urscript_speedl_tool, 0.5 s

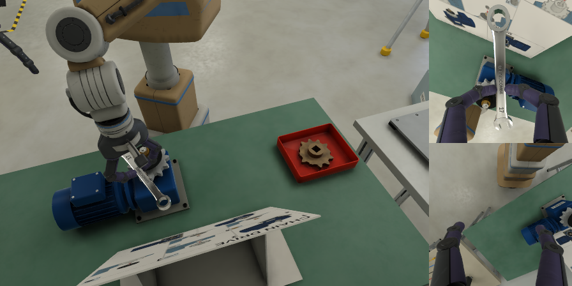R -533 379 588, 0 100 0, 95 0 -32, 126, tips 0 -74 146, 0 74 147. L -189 490 327, 0 100 1, -77 0 -64, 11, tips 0 15 130, 0 -13 131. Base. Camera 718, -4 77 63, 100 6 0

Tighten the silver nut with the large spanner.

speedl(in_tool([0.000, 0.000, 0.000, 0.00, 0.00, 0.00]), a=5) # right
rq_move(0) # right
set_thumb([0.000, 0.000, 0.000]) # right
set_index([0.000, 0.000, 0.000]) # right
speedl(in_tool([0.004, 0.045, 0.058, 0.00, 0.01, 1.10]), a=5) # left
rq_move(255) # left
set_thumb([0.000, 0.000, 0.000]) # left
set_index([0.000, 0.000, 0.000]) # left
set_base([0.000, 0.000, 0.000])
